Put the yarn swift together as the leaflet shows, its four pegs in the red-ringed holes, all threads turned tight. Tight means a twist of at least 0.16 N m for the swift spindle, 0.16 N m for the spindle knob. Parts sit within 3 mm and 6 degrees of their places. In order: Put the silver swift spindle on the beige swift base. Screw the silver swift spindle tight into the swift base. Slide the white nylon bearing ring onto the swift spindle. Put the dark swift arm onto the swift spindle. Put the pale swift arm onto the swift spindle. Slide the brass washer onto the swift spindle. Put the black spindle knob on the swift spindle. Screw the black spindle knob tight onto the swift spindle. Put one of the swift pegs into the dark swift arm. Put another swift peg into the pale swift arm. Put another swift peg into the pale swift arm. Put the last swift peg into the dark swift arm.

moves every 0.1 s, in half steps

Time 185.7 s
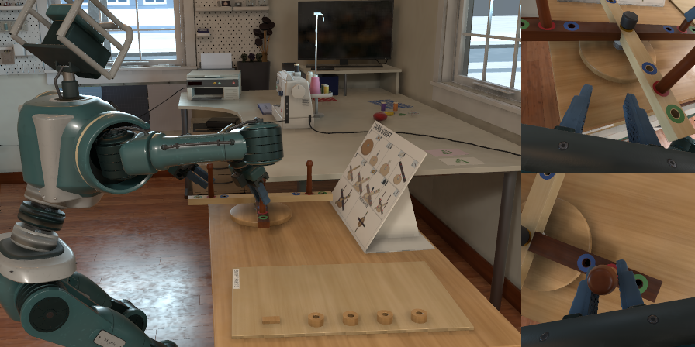C517 R498633618537589526558500419027e498570533 L457638676580553471466500406040e341628695

hold
hold
hold
R500490498
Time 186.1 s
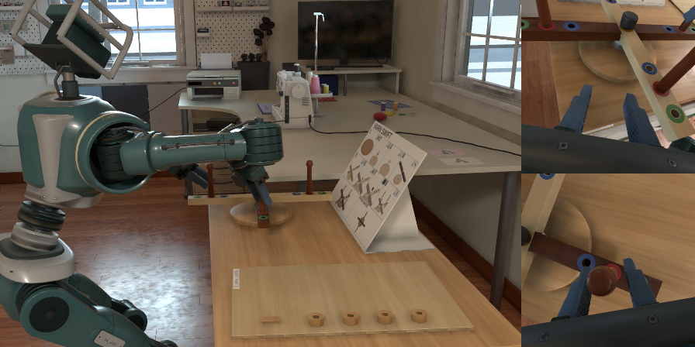C517 R498633618537589526558500419038e498570533 L457638676580553471466500406040e341628695

R500470498
R500446500
R500424502
R500410500e491456495
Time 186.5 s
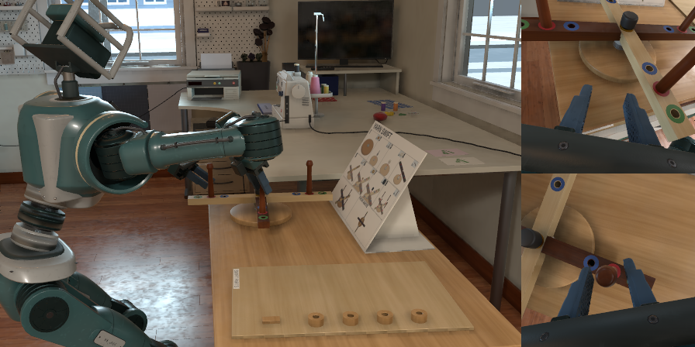C517 R498623618537589527558500419038e497566531 L457638676580553471466500406040e341628695

R502402496e489452491
R509404485498500502522e488460481
R521416470e487474465
R536442451500500500500
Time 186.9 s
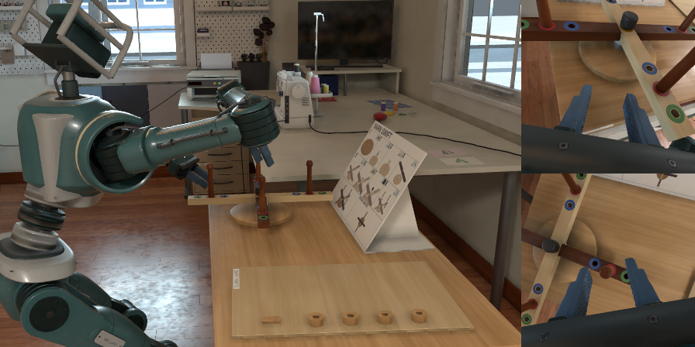C517 R500603615537589526559499419047e494558527 L457638676580553471466500406040e341628694

R544482434
R546514432
R539528442
R530526459
